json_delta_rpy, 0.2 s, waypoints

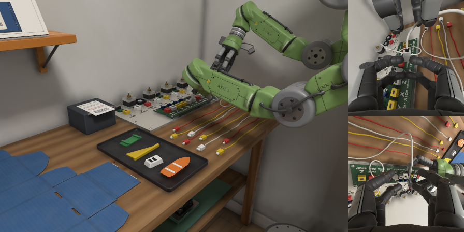R 508 -60 151, 11 51 -85, -35 82 45, 49, tips 18 -31 147, 18 33 147, -18 21 147, -18 -18 147. L 539 -14 86, 40 -78 -47, -86 -15 -48, 9, tips 18 13 131, 18 -12 131, -18 -6 130, -18 6 130. Base. Camera -28 831 416, 60 -69 -41, -75 -66 1

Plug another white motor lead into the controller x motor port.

{"right": {"position": {"x": -0.7, "y": 3.9, "z": -5.8}, "rotation": {"roll": -0.5, "pitch": 1.1, "yaw": -2.5}, "thumb": {"thumb_x": 0.0, "thumb_y": 0.2, "thumb_z": 0.0}, "index": {"index_x": 0.0, "index_y": -0.3, "index_z": 0.0}, "middle": {"middle_x": 0.0, "middle_y": -0.3, "middle_z": -0.1}, "ring": {"ring_x": 0.0, "ring_y": -0.3, "ring_z": 0.1}}, "left": {"position": {"x": 0.2, "y": 0.0, "z": -0.1}, "grip": 0.00, "thumb": {"thumb_x": 0.7, "thumb_y": -4.8, "thumb_z": -3.0}, "index": {"index_x": 0.0, "index_y": 7.5, "index_z": -4.4}, "middle": {"middle_x": 0.0, "middle_y": 5.0, "middle_z": -3.1}, "ring": {"ring_x": 0.0, "ring_y": -5.1, "ring_z": -3.1}}, "base": {"forward": 0.1, "left": 0.1, "turn_left": 0.0}}
